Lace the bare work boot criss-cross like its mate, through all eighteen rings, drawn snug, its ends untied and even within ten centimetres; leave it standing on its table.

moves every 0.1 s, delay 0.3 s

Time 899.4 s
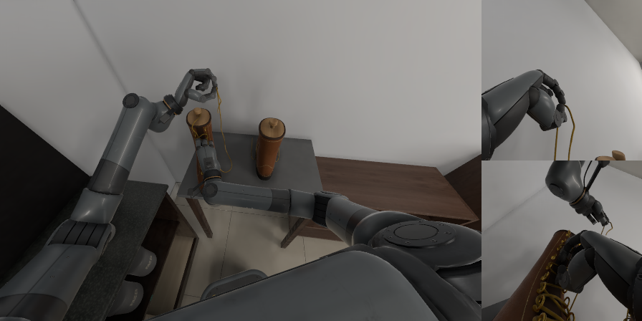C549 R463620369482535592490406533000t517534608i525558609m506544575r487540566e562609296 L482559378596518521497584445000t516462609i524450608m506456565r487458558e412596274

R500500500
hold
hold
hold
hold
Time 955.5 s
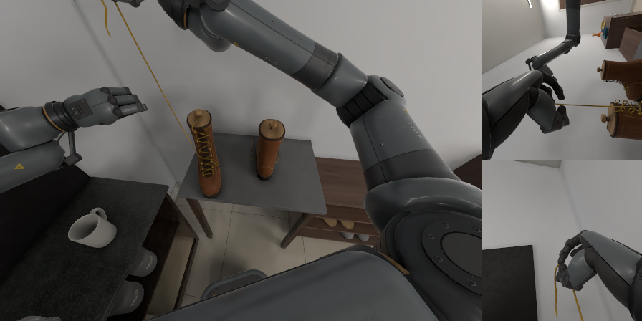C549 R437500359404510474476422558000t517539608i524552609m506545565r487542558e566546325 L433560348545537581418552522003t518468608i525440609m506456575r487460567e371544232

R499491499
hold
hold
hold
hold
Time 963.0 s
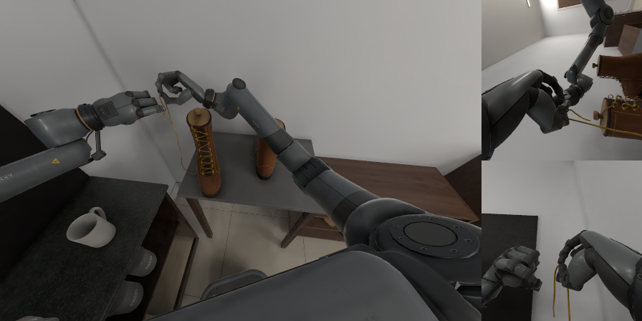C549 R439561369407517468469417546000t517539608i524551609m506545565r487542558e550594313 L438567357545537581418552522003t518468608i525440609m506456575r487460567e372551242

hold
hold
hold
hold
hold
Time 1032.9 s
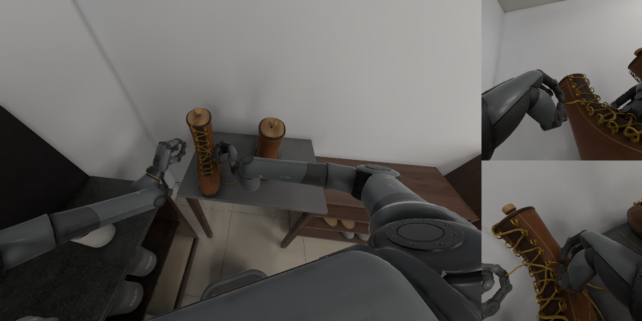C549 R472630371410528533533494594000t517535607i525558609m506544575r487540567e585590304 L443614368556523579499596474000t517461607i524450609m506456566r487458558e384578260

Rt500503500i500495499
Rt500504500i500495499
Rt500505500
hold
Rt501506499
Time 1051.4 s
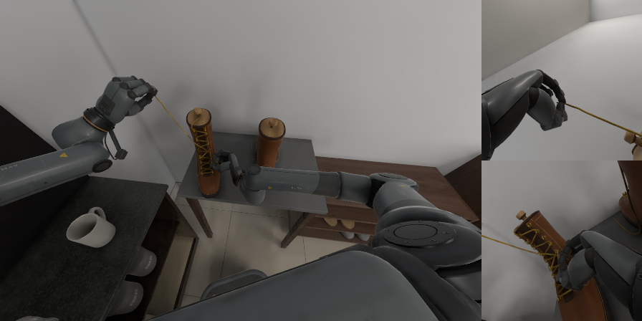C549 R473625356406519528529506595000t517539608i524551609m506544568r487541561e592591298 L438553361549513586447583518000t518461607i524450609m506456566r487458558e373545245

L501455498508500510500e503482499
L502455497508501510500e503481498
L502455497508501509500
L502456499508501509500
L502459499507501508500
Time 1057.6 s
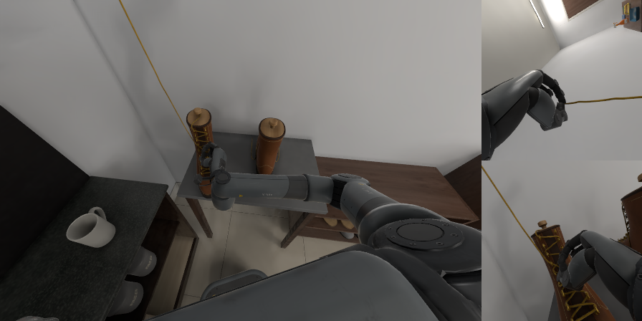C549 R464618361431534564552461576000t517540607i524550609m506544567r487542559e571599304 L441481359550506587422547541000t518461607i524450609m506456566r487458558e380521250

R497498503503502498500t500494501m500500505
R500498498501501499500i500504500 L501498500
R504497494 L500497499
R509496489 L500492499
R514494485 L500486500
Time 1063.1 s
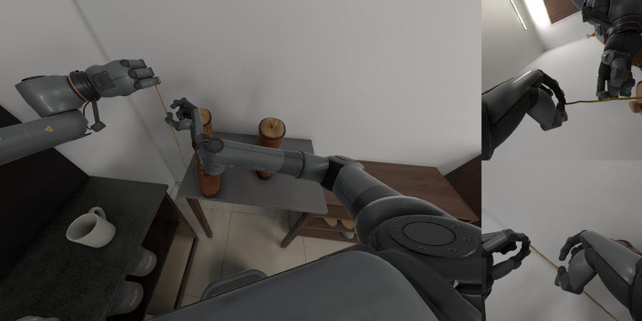C549 R444574365406479528533478592003t517532608i525560609m506544575r487541566e566590313 L442548365548519586416540538000t518461607i524450609m506456566r487458558e376538250

hold
hold
R500500500
hold
Rt500505500i500498500
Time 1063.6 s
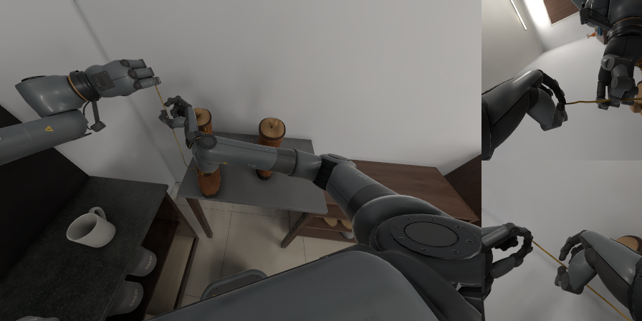C549 R440573366406480529533479592003t517532608i525560609m506544575r487541566e562590314 L442548365548519586416540538000t518461607i524450609m506456566r487458558e376538250

Rt500507500i499495500
hold
Rt500504500i499495500
Rt500503500i499495500
Rt500504500
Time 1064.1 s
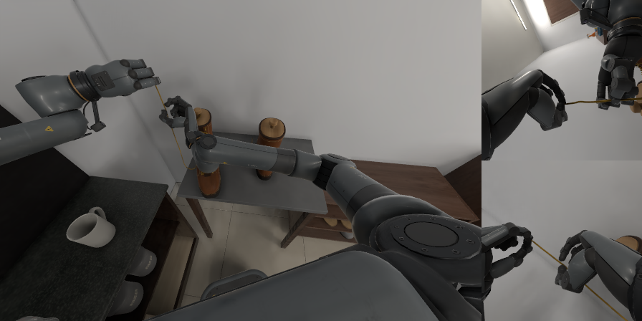C549 R440573366406480529533479592000t517536608i525558609m506544575r487541566e562590314 L442548365548519586416540538000t518461607i524450609m506456566r487458558e376538250

Ri499495499
Rt500506499i499494498
Rt501503498i500497498
Rt501505497i500495497m500500498r500500498
Rt501506496i500494496m500500497r500500497
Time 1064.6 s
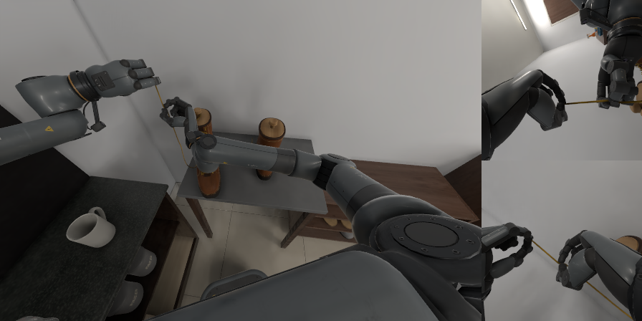C549 R440573366406480529533479592000t517540609i524553610m506544575r487541566e562590314 L442548365548519586416540538000t518461607i524450609m506456566r487458558e376538250

hold
Rm500500497r500500497
R500499500m500500497r500500497
R500498500m500500497
R500497500m500500497r500500497
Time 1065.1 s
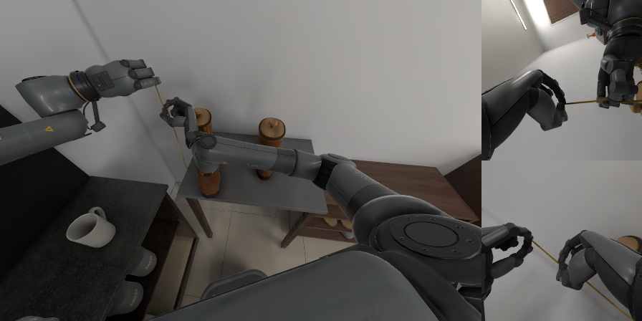C549 R440573366406480529533479592000t517541608i524552609m506544572r487541564e562590314 L442548365548519586416540538000t518461607i524450609m506456566r487458558e376538250

Rm500500497
R501498500m500500497r500501498
hold
Rr500501499
hold
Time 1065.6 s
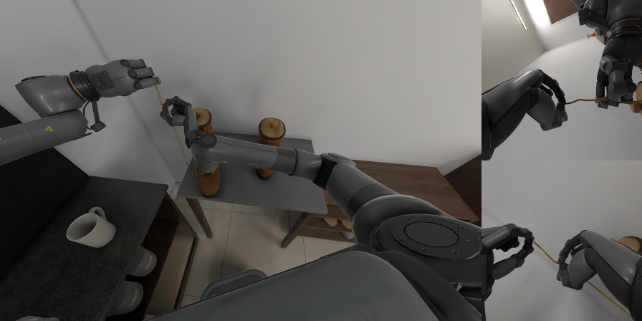C549 R440572366406480529533479592000t517542608i524551609m506544568r487541560e562590314 L442548365548519586416540538000t518461607i524450609m506456566r487458558e376538250

hold
hold
L498501496503500499500
R500499500 L496502491506500497500
R499497499 L493503486508500495500t500499499i500500498m500500502r500500502
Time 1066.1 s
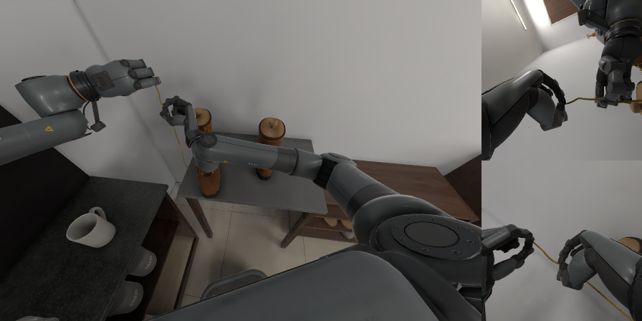C549 R440572366406480529533479592000t517542608i524551609m506544566r487542558e562590314 L442548365548519586416540538000t518461607i524450609m506456566r487458558e376538250

R499495499 L491504484511500494500t500504500i501494499m500500506r500501505
R500495500 L492504486510500495500t500507500i501490500m500501508r500502507
R501496501 L494503490507500496500t500507500i501490500m500500507r500502507
R501497500 L497501494
R501498500 L498500496t500502500i500498500r500500502
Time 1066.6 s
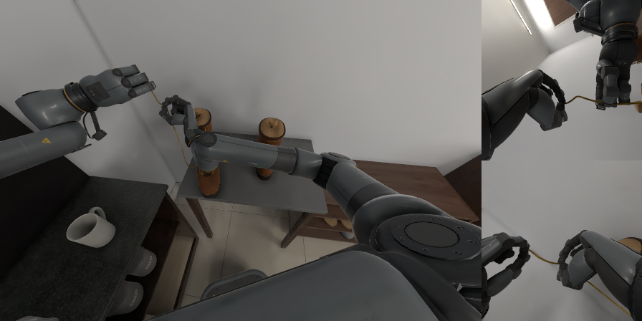C549 R440571366406480529533479592000t517542608i524551609m506544566r487542558e562589315 L439549360549506587419540543000t517461607i524448609m506456568r487458560e374542245

R500498501502499499500 L496499492
R500498501505497498500 L494500488498501500500
R500497501509494496500e508490504 L494506489493502501500
R501496503512492495500 L496512494489502502500
R501496504514490494500 L501519502486501502500
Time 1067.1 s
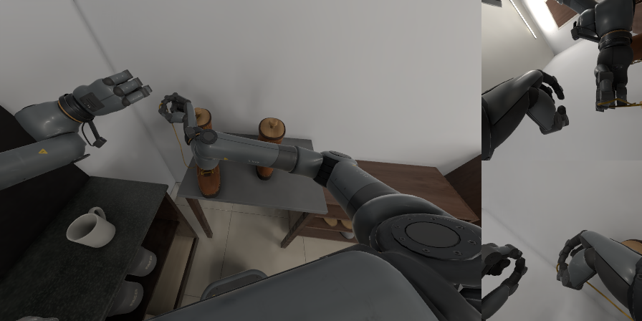C549 R440569366406480528532478592000t517542608i524551609m506544566r487542558e562588315 L436549355549499587420540545004t517468607i525439609m506456575r487460566e372543241

R501496505514490493500 L504524508483500501500e502497509
R501495505514490493500 L505525510482498501500
R501495504514490494500 L506522509483497501500
R501495503514490494500 L504517507487497501500
R500495503515490493500 L503512505492497501500
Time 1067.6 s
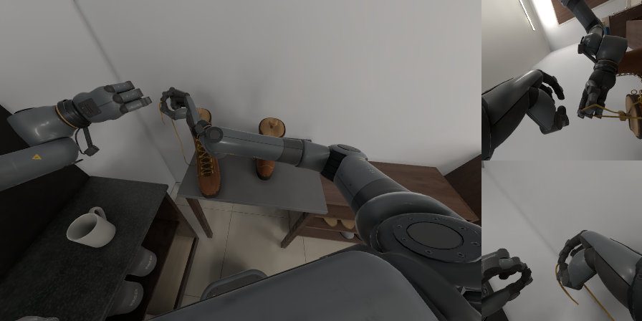C549 R440567367402485509515455588000t517542608i524551609m506544566r487542558e567583317 L435557354550519584420548537004t517468607i525439609m506456575r487460566e372541240

R500494504515490493500 L502506503496498500500
R500494504514490494500 L501502501498499500500
R499494503514490494500
R499494503514490494500
R500494502513490494500 L500499499
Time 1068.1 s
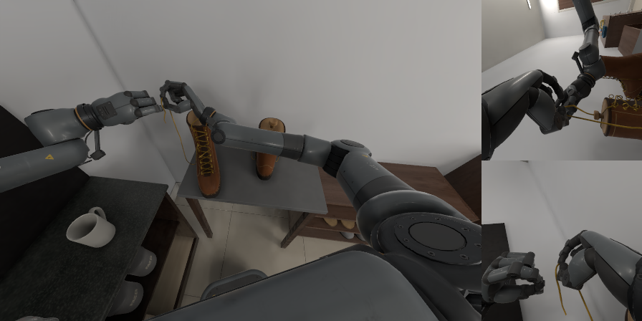C549 R440564369401499487491432573000t517542608i524551609m506544566r487542558e568580318 L437566357546536581418553523004t517468607i525439609m506456575r487460566e373541243

R500495502511491495500
R500496502508494497500
R500498501505497498500
hold
hold
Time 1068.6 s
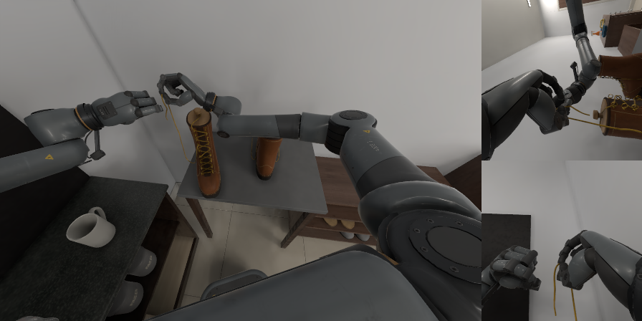C549 R440562370405515471472419551000t517542608i524551609m506544566r487542558e564563325 L437566357545537581418553522004t517468607i525439609m506456575r487460566e373540243

hold
hold
hold
hold
hold
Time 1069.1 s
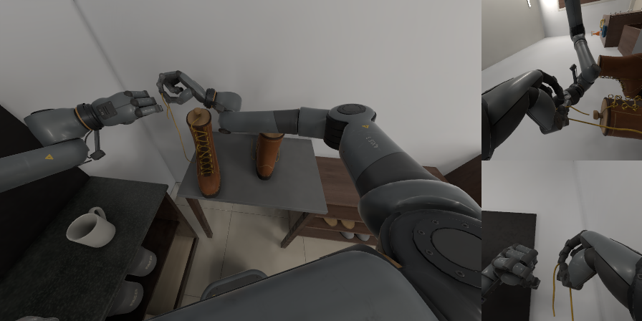C549 R440561370407518469469417547000t517542608i524551609m506544566r487542558e562560325 L437566357546537581418553522004t517468607i525439609m506456575r487460566e373540243

hold
hold
hold
hold
hold
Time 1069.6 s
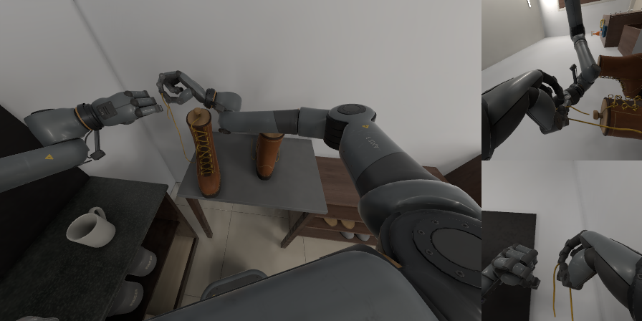C549 R440561370407518469469417547000t517542608i524551609m506544566r487542558e562560325 L437566357546537581418553522004t517468607i525439609m506456575r487460566e373540243

hold
hold
hold
hold
hold
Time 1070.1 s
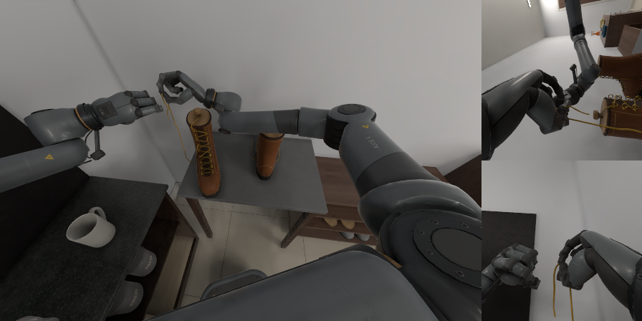C549 R440561370407518469469417547000t517542608i524551609m506544566r487542558e562560325 L437566357546537581418553522004t517468607i525439609m506456575r487460566e373540243

hold
hold
L501500501501500503500
L502501503502500506500
L505502504503499510500
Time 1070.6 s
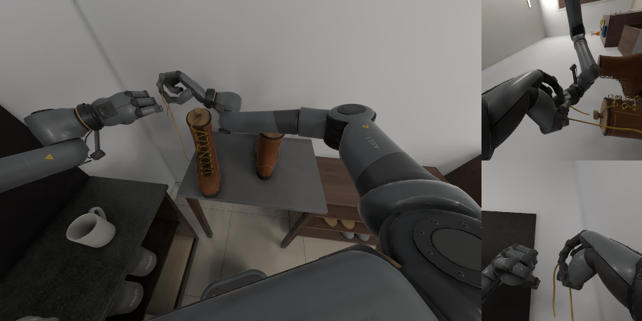C549 R440561370407518469469417547000t517542608i524551609m506544566r487542558e562560325 L437566357546537581418553522004t517468607i525439609m506456575r487460566e373540243

L507504506504499514500
L508504507505499517500
L508504507505499517500
L508504508504500514500
L507505510503500510500
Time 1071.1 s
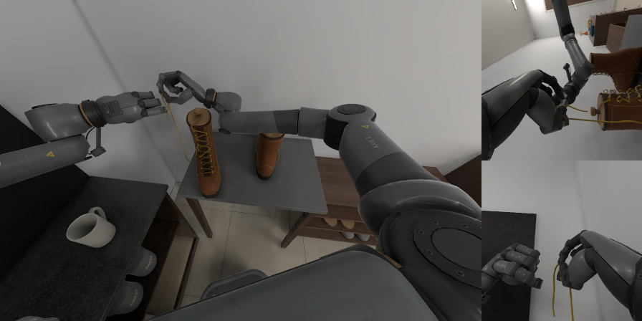C549 R440561370407518469469417547000t517542608i524551609m506544566r487542558e562560325 L439568359539539583411539523004t517468607i525439609m506456575r487460566e374539245

L505505510502499506500
L504505509
L502503507
hold
L500500501
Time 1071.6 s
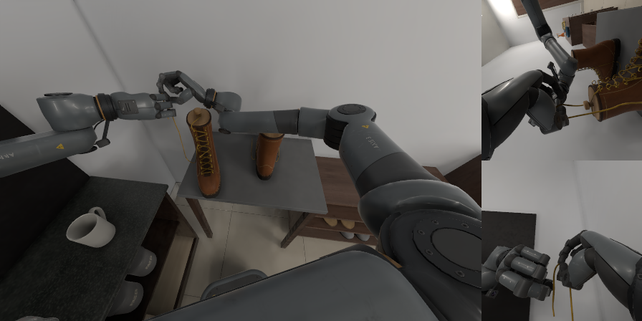C549 R440561370407518469469417547000t517542608i524551609m506544566r487542558e562560325 L443570364529541587404516524004t517468607i525439609m506456575r487460566e375537250

L500500500
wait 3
Lt500496500i500502500
Lt500494500i500505500
hold
Li500505500
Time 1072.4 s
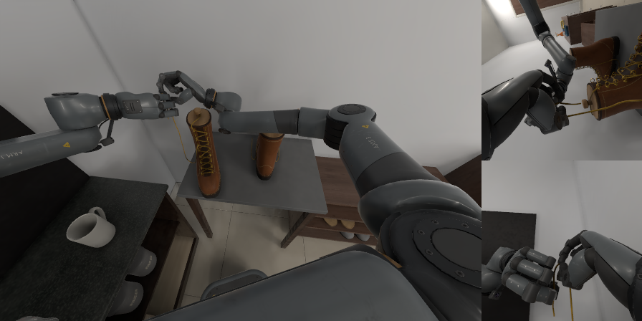C549 R440561370407518469469417547000t517542608i524551609m506544566r487542558e562560325 L443571366529541587404516524004t517468607i525439609m506456575r487460566e376538252

Lt500498500i500505500
Lt500498500i500505500
Lt500497500i500505500
Lt500496500i500505499
Lt500495500i500505499
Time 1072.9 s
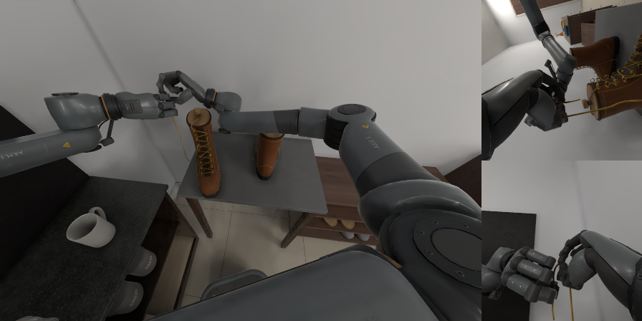C549 R440561370407518469469417547000t517542608i524551609m506544566r487542558e562560325 L443571366529541587404516524000t517463607i525445609m506456575r487460566e376538252

Lt500499499i500502499
Lt501497498i500504497m500500499r500500499
Lt501495497i500506496m500500497r500500497
hold
Lm500500497r500500497
Lm500500497r500500497
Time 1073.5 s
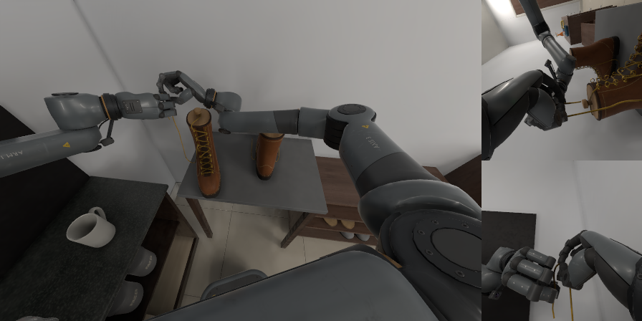C549 R440561370407518469469417547000t517542608i524551609m506544566r487542558e562560325 L443571366529541587404516524000t517462608i524449610m506456575r487460566e376538252

L502499499m500500497r500500497
L504498498m500500497r500500497
L505497497m500500497
L505497497m500500497r500499498
L503498498
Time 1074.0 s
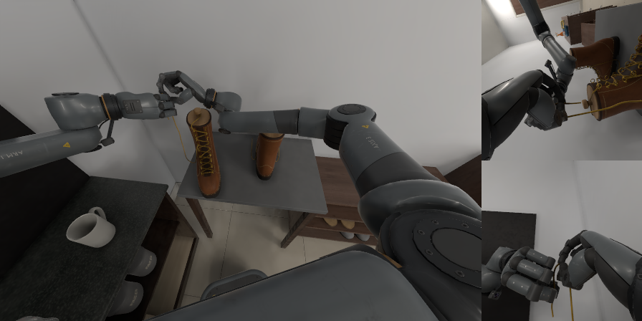C549 R440561370407518469469417547000t517542608i524551609m506544566r487542558e562560325 L444571366529541587404516524000t517461608i524450609m506456569r487460561e376538252

L501499499m500499498r500499499
Lr500499499
Lr500499499
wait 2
Rt501503498i500497498
Rt501498499i500502499m500500504r500499503
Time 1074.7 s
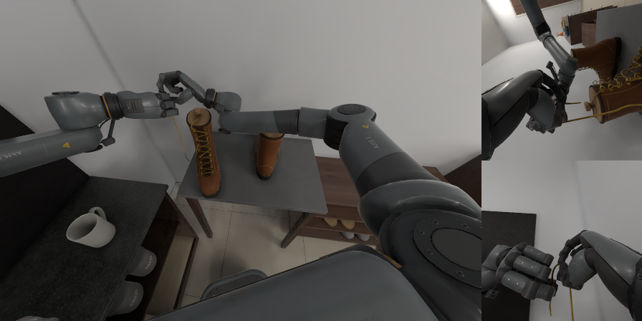C549 R440561370407518469469417547000t517542608i524551609m506544566r487542558e562560325 L445570365529541587404516524000t517461608i524450609m506455565r487458558e376537251

Rt501493500i501507500m500500506r500498507
Rt501491500i501509500m500500506
Rt501492500i501508500m500500506r500500506
Rt500496500r500500503
Ri500501500
Lt500497499i500503498m500501501
Lm500501502r500500502
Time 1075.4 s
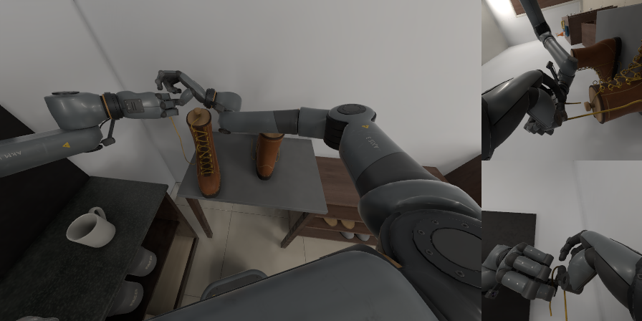C549 R440561370407518469469417547002t518533607i525560608m506544573r487540566e562560325 L445570365529541587404516524000t518461608i524450609m506455565r487458558e376537251

hold
R501500500500500499500t499499501 Lm500500502r500501502
R503500500501500498500 Lm500500502
R507500502502500495500 Lr500500501
R513500504503500490500 L501500500500500499500r500500501
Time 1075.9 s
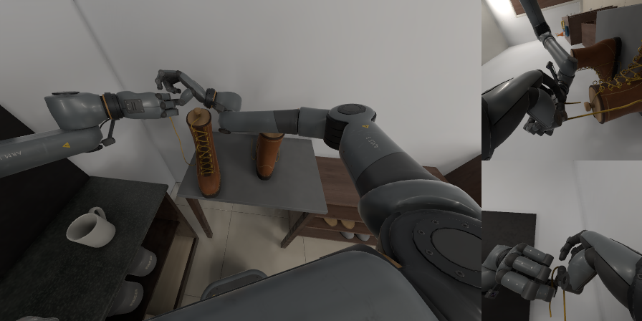C549 R440561370407518469469418547003t518533607i525560608m506544575r487540567e562560325 L445570365529541587404516524000t518461608i524450609m506456567r487458560e376537251

R517500506504500488500 L501500500500500496500
R517500505505501489500t501501500 L500500499500499492500
R513500502504501494500 L500500499500498489500
R507500499503501500500 L500501499499497486500e497516496
R503501497502502504500 L500502499499496484500
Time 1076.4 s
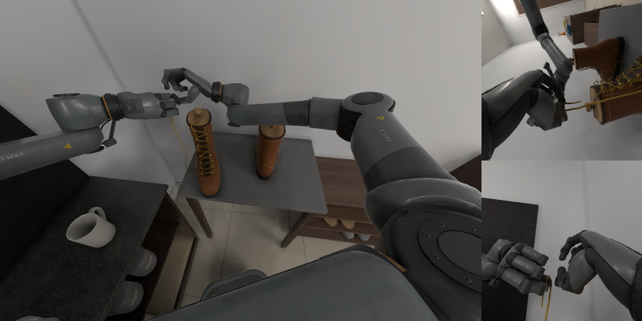C549 R446562372410534471456421543004t517532608i525560608m506544575r487540567e567554325 L445570365530540587405520524000t517461608i524450609m506456569r487459561e376538251

R503501496502503506500 L499502498499496483500
R503500494502503506500 L500503497499496483500
R503499492502503506500e508513496 L501503497499496483500
R503499491501504507500e508513496 L500503497499495483500
R503499490501504507500e509515495 L500504496499495484500m500500499r500500499e500522492
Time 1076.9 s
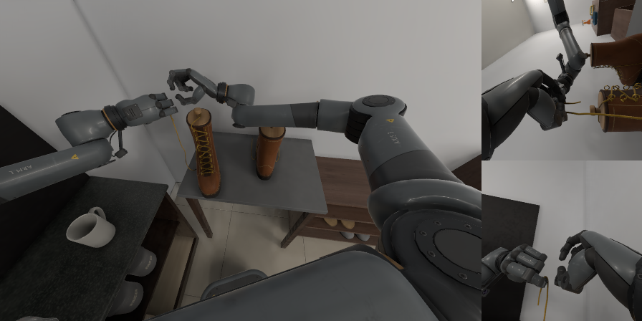C549 R450562371408532477461418541003t518533608i525560608m506544575r487540567e572554323 L445570365535533588413547517000t517461608i524450609m506456569r487459561e374548248

R504498489502504506500 L500505496498495484500
R505498488502505506500 L501504495498495484500t501496498i500504497m500500498r500499498
R505499487502505506500 L501505494498495484500
R505498486501505506500 L501505494498495484500m500500498
R505497486501506506500 L501506494497495484500r500500499
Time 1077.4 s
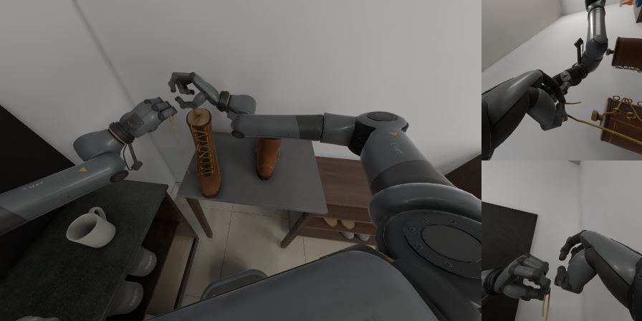C549 R451561366404522485474412540003t518533608i525560608m506544575r487540567e577562320 L445573363536525590431572508000t517461608i524450609m506456568r487459560e373561244

R506498485502506506500 L501507493497494484500
R506498483502506506500 L501507493497494484500e505522490
R506498482501506506500e508523486 L501507492497494484500e506519491
R507497482501507505500e508521485 L501507492497494484500e506519491
R507498482501508505500e507521484 L501509491497493484500e507519491
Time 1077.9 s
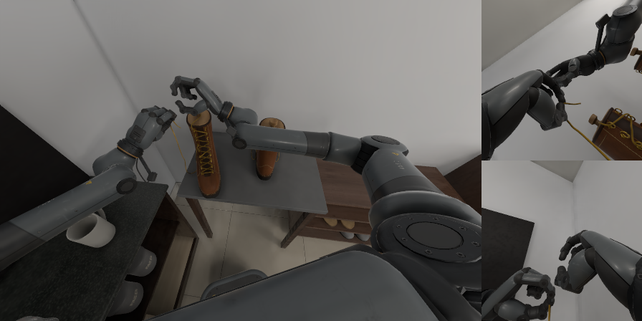C549 R454560359401512496488409540003t518533608i525560608m506544575r487540567e583575314 L446576359534519592456590498000t518460607i524450609m506456566r487458558e375574238

R507500483501507505500e505520484 L501509490497493485500
R507501486501507504500e505518485 L501509490497494485500
R508504489501508504500e504515486 L502509490496494484500
R508507493501509504500 L502510490496493485500
R509511498501509504500 L502510489497492485500
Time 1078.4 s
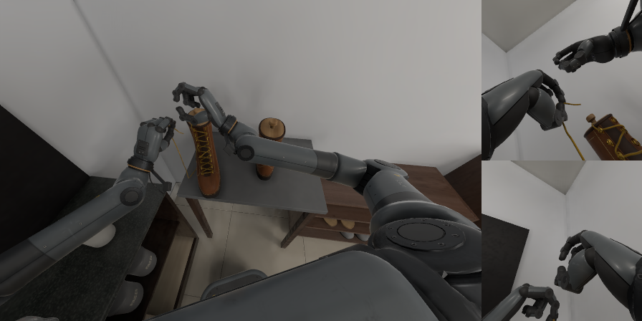C549 R458560350401502510502408539003t518533608i525560608m506544575r487540567e586587306 L446580355528515595485598488000t518460607i524450609m506456566r487458558e378585233

R510516503501508503500 L502510488497493485500
R510519507500508503500 L502511488496493485500
R510520509500509503500 L502512488496492485500
R511521510500509503500 L501512488496492485500
R511523511500509502500 L501512488496492486500
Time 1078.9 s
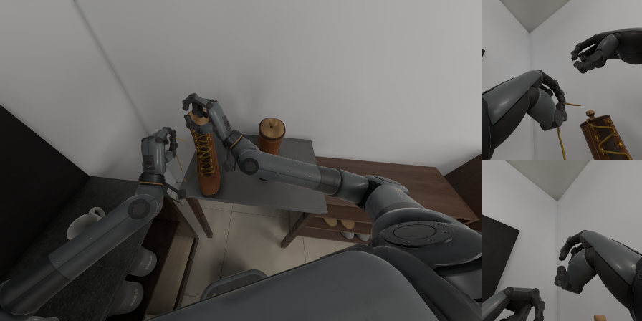C549 R463566349404496526514408536003t518533608i525560608m506544575r487540567e588594299 L446586349520515597516597481000t518460607i524450609m506456566r487458558e383594229

R511524512499510502500 L502514491496492486500
R512523513499510502500e498509492 L501515496496492486500
R513524513499510501500e499507493 L499517502496491485500
R513525513499510501500e498508492 L498519506496491486500
R513526513499510501500e496510492 L498519508496491486500
